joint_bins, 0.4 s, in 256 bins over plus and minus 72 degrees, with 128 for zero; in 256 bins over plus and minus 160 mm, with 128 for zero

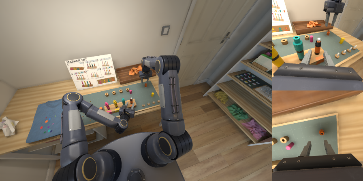R joints -4 54 -19 65 -6 60 1, 604 -269 117, 0 0 -100, -8 -100 0, 44. L joints 8 86 39 130 3 -87 -65, 412 -78 95, 81 -44 -39, -47 -88 0, 40. Torso joints 552. Base. Camera 46 -22 759, 59 -17 -79, -28 -96 0

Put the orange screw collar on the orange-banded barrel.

134 135 130 120 128 128 119 102 128 128 128 128 128 128 128 94 128 128 128 128
